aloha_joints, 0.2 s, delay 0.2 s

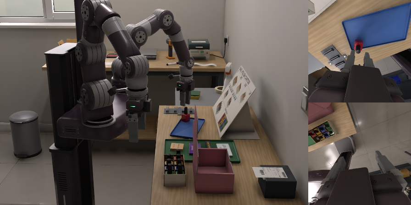R joints 41 -11 21 120 0 50 -41, 258 -358 291, 0 0 -100, 0 -100 0, 94. L joints 45 21 35 98 0 27 -75, 312 439 112, -1 -1 -100, -50 -86 1, 30. Torso joints 770. Base. Camera 558 -1494 821, -20 92 -34, 98 21 -1
[0.784, 0.359, 0.612, 1.715, 0.000, 0.465, -1.310, 0.32, 0.710, -0.195, 0.364, 2.094, -0.002, 0.879, -0.709, 1.00, 0.770, 0.000, 0.000, 0.000]

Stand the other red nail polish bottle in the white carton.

[0.786, 0.416, 0.636, 1.683, 0.007, 0.408, -1.301, 0.32, 0.709, -0.195, 0.364, 2.094, -0.002, 0.880, -0.708, 1.00, 0.770, 0.000, 0.000, 0.000]
